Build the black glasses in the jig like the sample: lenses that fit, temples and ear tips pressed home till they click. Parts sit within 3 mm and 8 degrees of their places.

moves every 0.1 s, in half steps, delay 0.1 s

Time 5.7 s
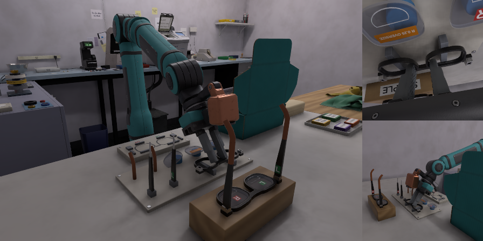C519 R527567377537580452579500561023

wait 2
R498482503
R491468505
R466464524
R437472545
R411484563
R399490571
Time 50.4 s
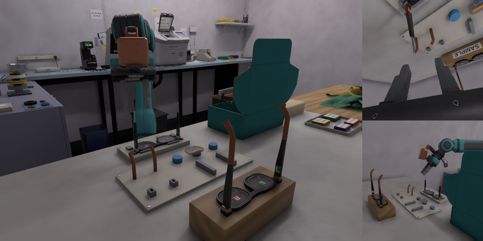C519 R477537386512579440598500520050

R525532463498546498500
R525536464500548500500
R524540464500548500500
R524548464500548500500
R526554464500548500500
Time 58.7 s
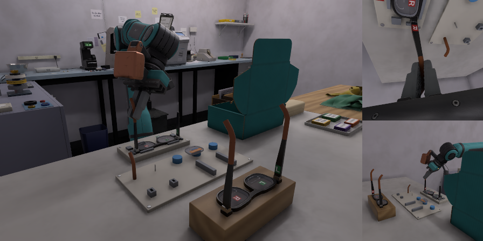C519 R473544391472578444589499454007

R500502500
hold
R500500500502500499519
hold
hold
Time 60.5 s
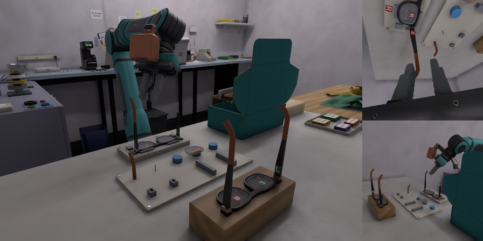C519 R482533402480579442594500467026

R534472465502450499500
R517476435502450498500
R505478415500450498500
R498478406498450498500
R495480404498450500500
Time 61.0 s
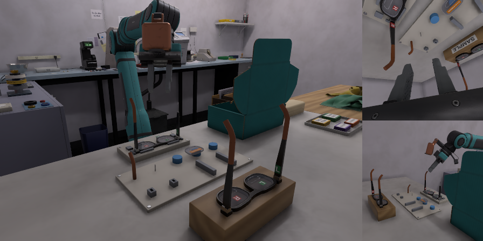C519 R489528396501580440600500501033

R494482405498450500500
R491492412498450500500
R490504420498450500500
R486522429498450499500
R482538440497450501500
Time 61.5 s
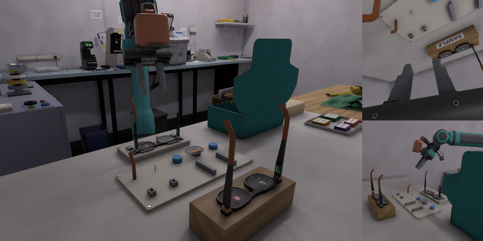C519 R488526377522580444593499536033

R480558449497450501500
R477574460497450501500
R473590468500450500500
R471598475500450500500
R470600479500454500500
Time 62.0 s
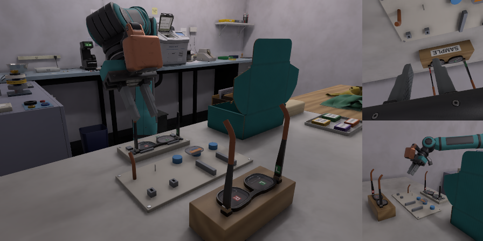C519 R484538367540579454575500566033

R473592484500458500500
R478572490500466500500
R482552493500476500500
R491528497500486500500
hold
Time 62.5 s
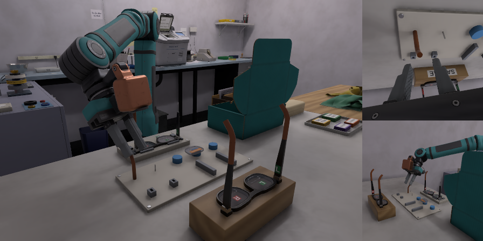C519 R479555363551579467554500584033

hold
hold
hold
R499512503
R499526503500498500500
R499542503
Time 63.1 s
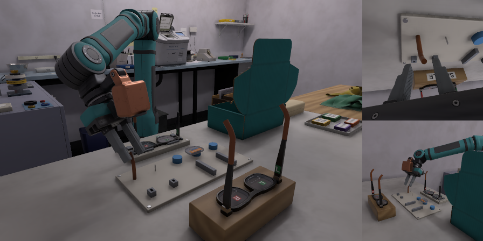C519 R479557363552579469552500586033

R499552503
R499548503
R499538503
R499522503
hold
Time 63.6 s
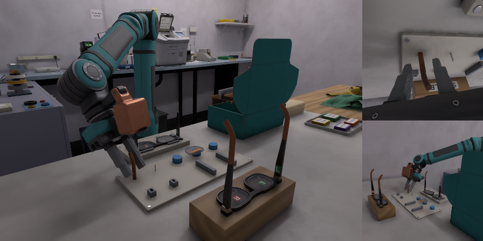C519 R479567363552579469551500586033

hold
hold
R501498502500500500467
hold
hold
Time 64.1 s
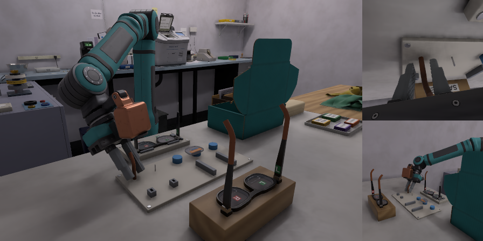C519 R479568363552579469551500586014

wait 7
R500498504
hold
hold
hold
R501480502
R501458502
R499428503
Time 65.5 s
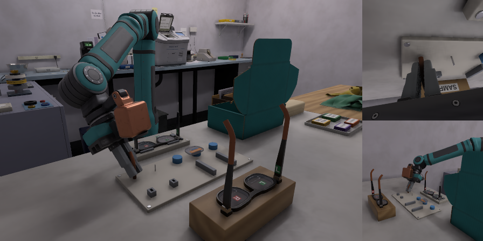C519 R479567363552579469551500586007

R501404506
R505386513
R513380525
R524394553
R536414581
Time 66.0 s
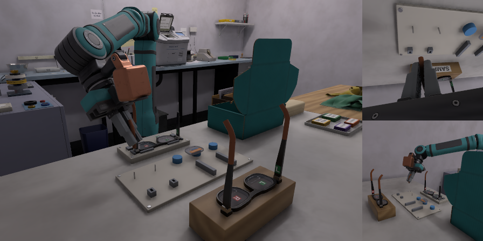C519 R480547365552580469551500586007

R548438604
R553454617
R558464624
R557468627
R557470627500498500500
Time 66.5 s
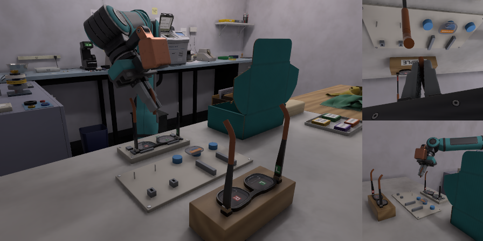C519 R490536387552580469551500586007

R556474625
R553480617
R547490607
R533504576
R520516546
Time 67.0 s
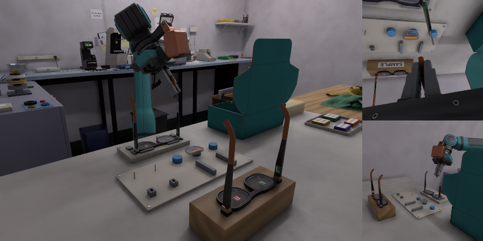C519 R501532411552580469551501586007

R509518520
hold
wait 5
R499500498
hold
hold
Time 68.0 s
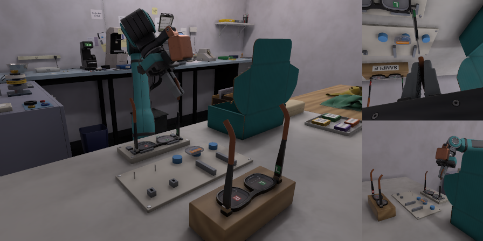C519 R503535414552580469550500586007

R498500497
R500504496500502500500
R500508496
R501512497
R501512497
R499512498
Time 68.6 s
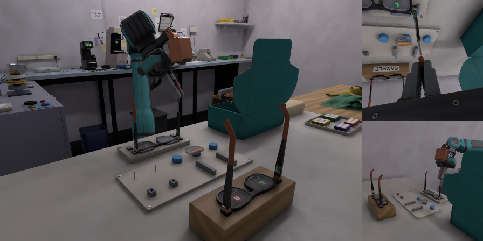C519 R503536414552580469551500586007

hold
hold
hold
hold
R500510500
R500524500
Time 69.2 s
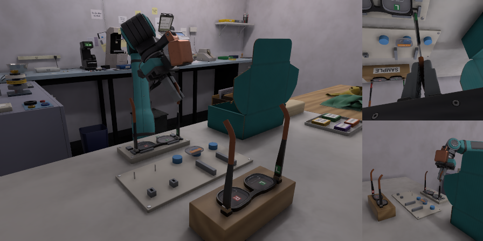C519 R503538413552580469551500586007

R500534500
R500540500
R502536499
R503534498
R503530498
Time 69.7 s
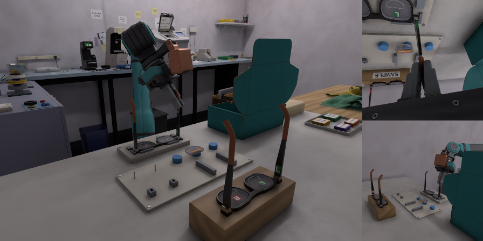C519 R503544413552579469551500586007

R505536497
R507536496
hold
R504526495
R502518496
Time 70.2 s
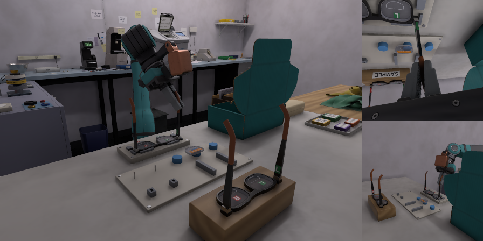C519 R503544414553578468551501586007

R501510497
R500502500
hold
R500502500501500502519
hold
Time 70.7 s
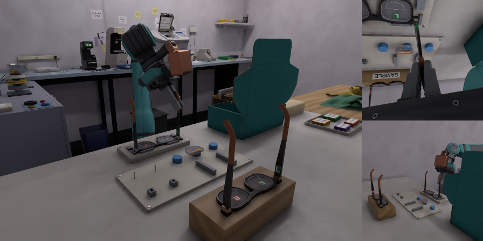C519 R503544414552579469551500586007

hold
hold
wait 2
R491484505
R481466511
R467440519
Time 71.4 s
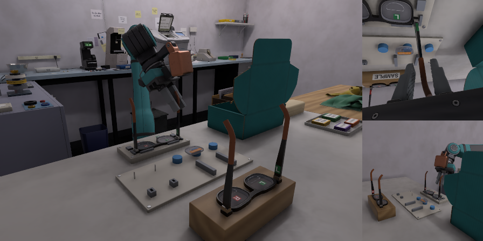C519 R503544414552580469551500586026

R459418525
R460404524
R467400519
R477416512
R484438508
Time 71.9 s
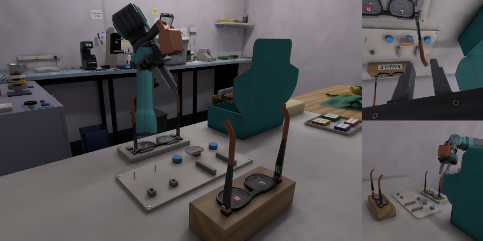C519 R496529418552579469551500586026

R490464503
hold
hold
hold
hold
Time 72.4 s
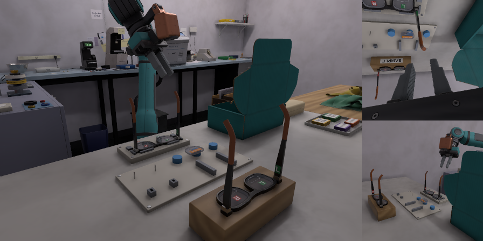C519 R494520419552580469551500586026

hold
hold
hold
hold
hold
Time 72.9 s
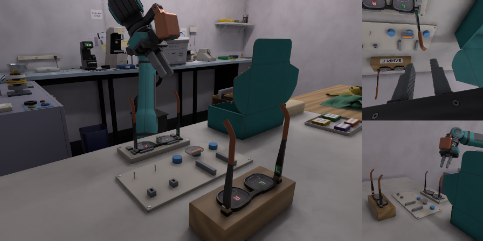C519 R494521419552580469551500586026

hold
hold
hold
hold
hold
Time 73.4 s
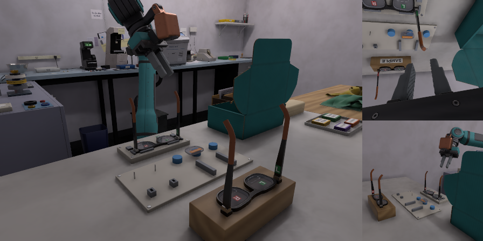C519 R494521419552580469551500586026

done
